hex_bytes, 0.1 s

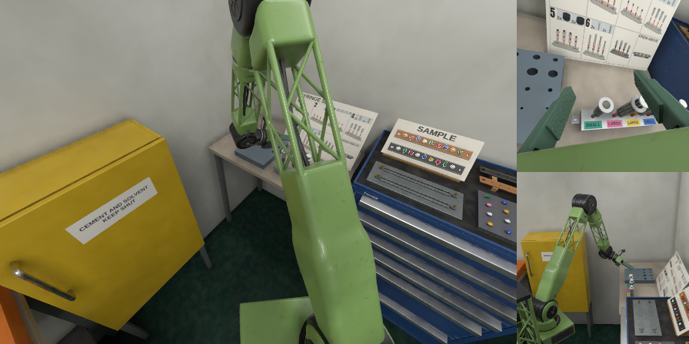R 111 561 790, 70 49 51, 71 -52 -48, 90. Base. Head -5 44. Camera 741, 0 69 72, 100 0 0

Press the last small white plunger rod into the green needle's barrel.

8337918078CC8266BF239800800800800800
